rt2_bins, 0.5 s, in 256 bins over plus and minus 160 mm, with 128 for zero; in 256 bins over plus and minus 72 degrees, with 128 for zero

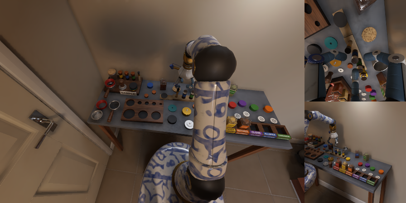R 570 29 942, -1 0 -100, 62 -78 0, 44, tips 0 -30 133, 26 15 132, -26 15 132. Base. Camera 12 159 1519, 58 7 -81, 11 -99 0

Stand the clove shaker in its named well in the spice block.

0 173 210 124 128 128 106 175 128 128 128 128 128 128 128 128 128 128 128 128
